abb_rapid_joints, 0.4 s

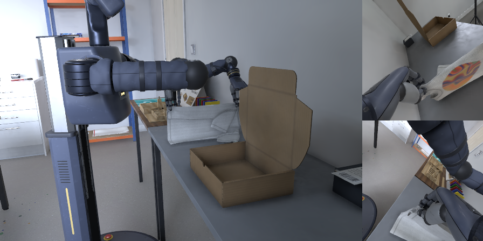R joints 89 -7 -89 100 91 -55 -3, 274 230 162, 0 0 -100, -34 94 0, 0, tips 16 42 123, 22 56 125, 5 55 125, -12 50 122, -28 52 109. L joints 60 49 -38 70 93 -90 -58, 592 345 151, 0 0 -100, -34 94 0, 0, tips 17 -47 121, 21 -60 125, 4 -55 125, -12 -52 122, -28 -54 109. Torso joints 637. Base. Camera 419 -1044 433, -7 96 -25, 100 7 -4
T_ROB_R: MoveAbsJ [88.6,-7.0,-88.9,100.2,90.8,-54.7,-3.1], vmax, fine, tool0;
T_ROB_R: g_MoveTo 0.0;
T_ROB_R: Set_thumb [16.1,42.4,123.1];
T_ROB_R: Set_index [21.6,56.3,125.4];
T_ROB_R: Set_middle [4.9,55.3,125.3];
T_ROB_R: Set_ring [-12.3,50.2,122.1];
T_ROB_R: Set_little [-28.0,52.1,109.5];
T_ROB_L: MoveAbsJ [60.1,48.9,-37.6,69.7,93.0,-89.9,-58.0], vmax, fine, tool0;
T_ROB_L: g_MoveTo 0.0;
T_ROB_L: Set_thumb [16.5,-46.9,121.2];
T_ROB_L: Set_index [21.0,-59.8,125.5];
T_ROB_L: Set_middle [4.4,-55.4,124.5];
T_ROB_L: Set_ring [-12.2,-52.4,121.8];
T_ROB_L: Set_little [-27.8,-54.4,108.8];
Set_torso [637.0];
Set_base [0.0,0.0,0.0];

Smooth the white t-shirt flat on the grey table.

T_ROB_R: MoveAbsJ [89.4,-10.9,-87.8,96.8,91.2,-55.4,-2.4], vmax, fine, tool0;
T_ROB_R: Set_thumb [21.0,80.2,98.7];
T_ROB_R: Set_index [19.2,32.2,113.5];
T_ROB_R: Set_middle [5.0,42.9,119.0];
T_ROB_R: Set_ring [-12.3,50.1,122.0];
T_ROB_R: Set_little [-27.9,52.1,109.5];
T_ROB_L: MoveAbsJ [60.5,50.8,-36.5,68.9,94.0,-91.9,-59.6], vmax, fine, tool0;
T_ROB_L: Set_thumb [21.2,-79.7,99.5];
T_ROB_L: Set_index [19.6,-35.2,114.1];
T_ROB_L: Set_middle [4.6,-46.2,119.1];
T_ROB_L: Set_ring [-12.2,-52.3,121.8];
T_ROB_L: Set_little [-27.7,-54.3,108.8];
Set_base [0.1,0.0,0.0];
